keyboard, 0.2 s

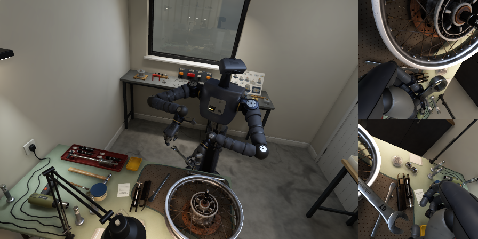R 37 829 996, 0 100 5, -60 4 -80, 21, tips 16 22 106, 17 73 108, 6 44 74, -10 40 66, -22 39 60. L 156 877 878, -76 4 -64, -5 -100 0, 0, tips 16 -39 124, 21 -53 126, 1 -52 125, -12 -51 121, -28 -51 108. Base. Camera 1157, 6 54 84, 99 -11 0

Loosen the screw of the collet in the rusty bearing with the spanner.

R> d2 f13 w3 i2 q12 l1 L> d34 r2 s33 q3 l2
